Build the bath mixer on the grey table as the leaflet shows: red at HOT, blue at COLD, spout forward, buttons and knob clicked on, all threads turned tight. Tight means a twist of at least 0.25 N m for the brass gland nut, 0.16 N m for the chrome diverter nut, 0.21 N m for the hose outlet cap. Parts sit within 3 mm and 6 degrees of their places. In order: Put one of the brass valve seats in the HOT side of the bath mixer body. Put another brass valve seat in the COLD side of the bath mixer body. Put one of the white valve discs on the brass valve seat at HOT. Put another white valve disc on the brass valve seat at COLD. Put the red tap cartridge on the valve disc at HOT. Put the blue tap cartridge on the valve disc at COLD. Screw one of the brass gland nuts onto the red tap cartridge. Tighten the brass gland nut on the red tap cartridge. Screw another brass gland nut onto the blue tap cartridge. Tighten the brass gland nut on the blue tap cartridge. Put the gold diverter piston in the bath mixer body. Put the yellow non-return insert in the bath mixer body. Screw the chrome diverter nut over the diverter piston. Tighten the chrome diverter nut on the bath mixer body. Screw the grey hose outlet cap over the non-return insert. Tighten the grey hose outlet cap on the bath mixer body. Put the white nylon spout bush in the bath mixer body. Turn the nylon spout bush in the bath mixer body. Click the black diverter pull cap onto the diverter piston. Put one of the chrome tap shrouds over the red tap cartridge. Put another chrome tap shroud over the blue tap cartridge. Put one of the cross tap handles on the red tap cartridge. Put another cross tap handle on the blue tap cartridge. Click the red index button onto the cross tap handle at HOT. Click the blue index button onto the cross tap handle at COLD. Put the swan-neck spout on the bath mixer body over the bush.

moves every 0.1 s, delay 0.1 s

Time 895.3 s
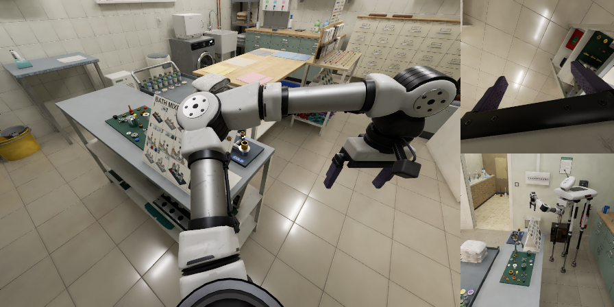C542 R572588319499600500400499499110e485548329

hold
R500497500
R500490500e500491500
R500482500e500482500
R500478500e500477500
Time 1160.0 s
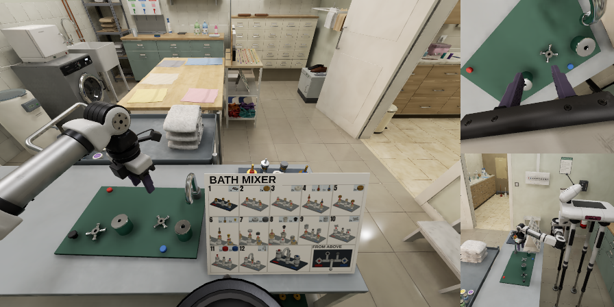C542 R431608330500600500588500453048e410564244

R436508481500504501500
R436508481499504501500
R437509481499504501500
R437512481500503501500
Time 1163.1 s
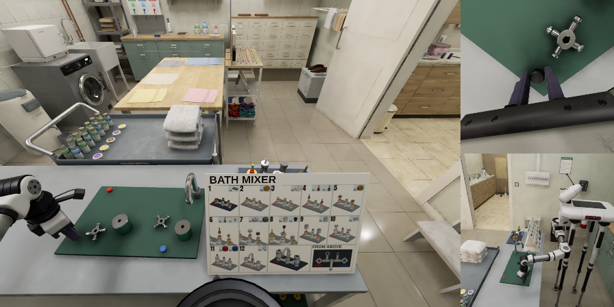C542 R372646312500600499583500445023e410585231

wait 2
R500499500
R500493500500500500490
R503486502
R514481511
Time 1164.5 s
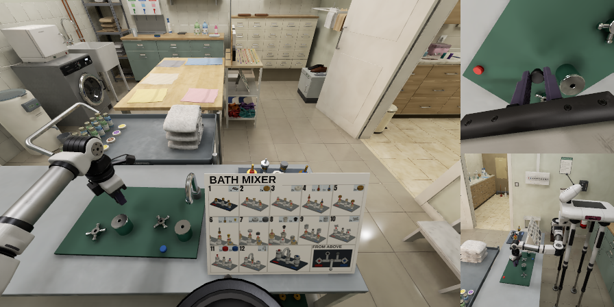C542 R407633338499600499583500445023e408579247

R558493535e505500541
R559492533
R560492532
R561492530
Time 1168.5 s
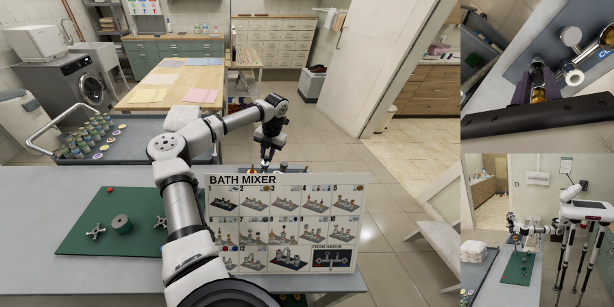C542 R534625382499600500583500445023e463572328

R500493500
hold
R500498500
hold
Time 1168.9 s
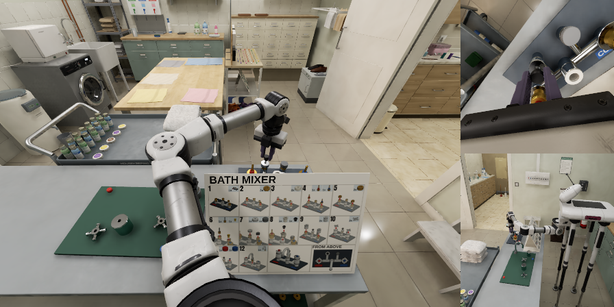C542 R534624382499600500583501445023e463571328

hold
R500501500e499506500
R500504500e499506500
R500505500
hold
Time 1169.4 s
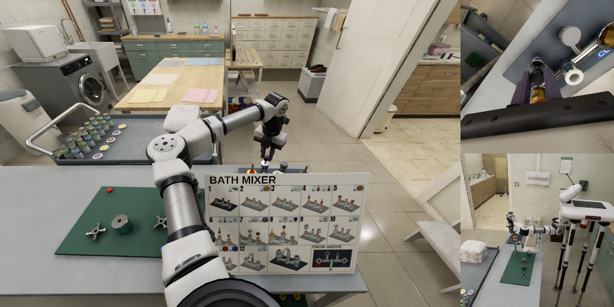C542 R534625382500600500583501445023e463573328

hold
hold
R500500500500500500513
hold
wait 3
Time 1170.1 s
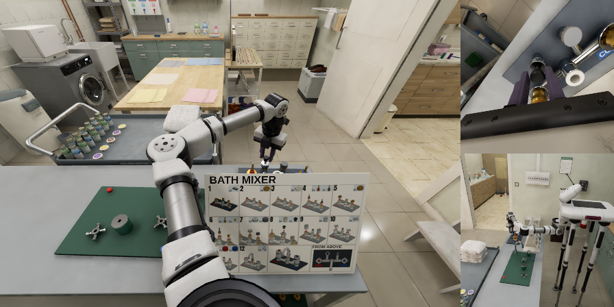C542 R534626382499600500583501445035e463573328

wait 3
R499494499500500500527
R497486498
R486476493
R472471486
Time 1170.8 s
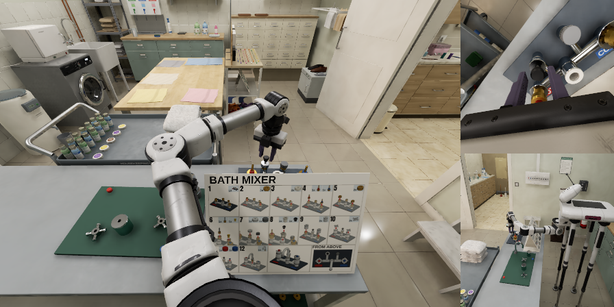C542 R534623382499600500583501445037e462571327

R457473479
R448479474
R443486472
R442489471
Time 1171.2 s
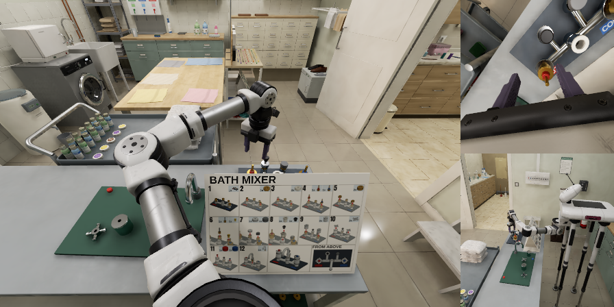C542 R519613374500600501583501445063e448566319

R441491471
R441492471e459487452
R441493470e462486448
R441492470e466493448
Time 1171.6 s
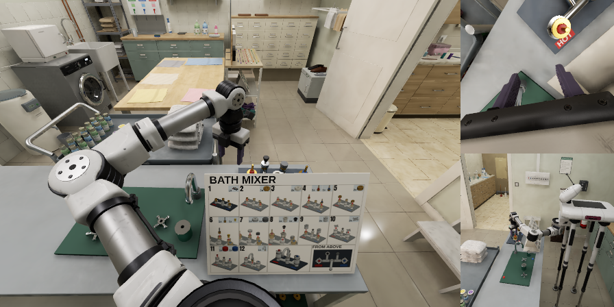C542 R495609362500600501583501445063e430564302

R441492471e470501449
R441492471e475489444
R441493471e480486443
R441492470
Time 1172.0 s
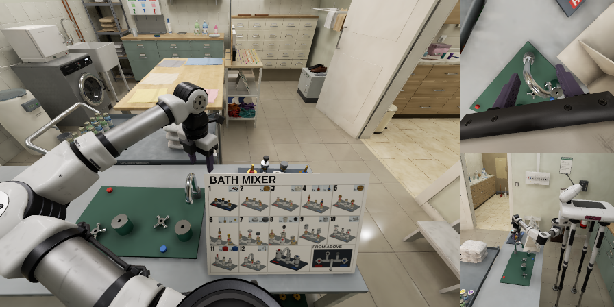C542 R471605350500600500583500445063e417561279

R441492471
R441492472e493490447
R442493472e497487449
R442494471
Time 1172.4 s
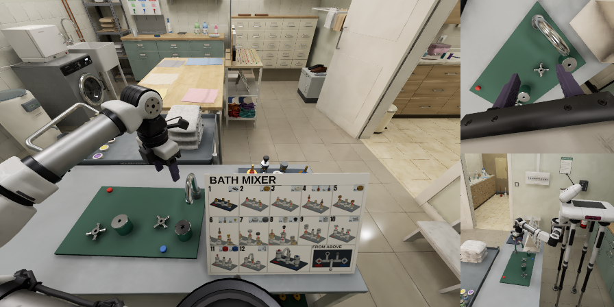C542 R448602338500600500583500445063e412559257

R442500471
R443510472
R449525474
R457538478
